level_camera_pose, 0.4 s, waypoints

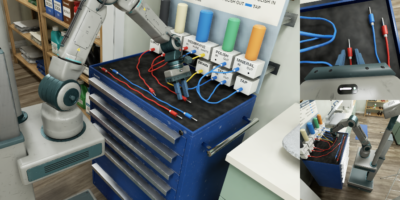R 189 569 1009, 32 86 -39, -77 0 -64, 29. Base. Camera 588, 4 51 86, 100 -8 0
R547642502532586461423500436029 B500500500

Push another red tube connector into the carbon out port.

R547643502532587462423500436000
